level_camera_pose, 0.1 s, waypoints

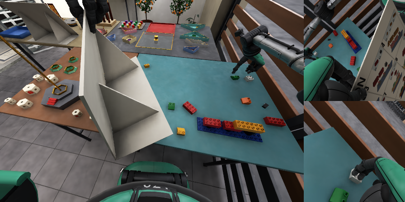R 514 386 478, 0 100 0, 100 0 9, 72, tips 15 5 124, 23 92 126, 6 91 125, -10 40 66, -21 39 60. L -126 75 250, -17 98 5, -94 -17 29, 0, tips 25 -41 124, 23 -54 127, 5 -43 120, -10 -43 56, -22 -42 51. Base. Head 3 44. Camera 1225, -1 82 57, 100 1 0
R629597370500600500600500509072t500500500i500500500m500500500r500500500l500500500 L468519313483598505406483529000t500500500i500500500m500500500r500500500l500500500 B500500500 E500500

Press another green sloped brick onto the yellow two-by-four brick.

R629597370500600500599500510048t500509500i501487500m500485500r500500499 L468518312t483474487i497514495m499509493l501501501 B501500500 E500496
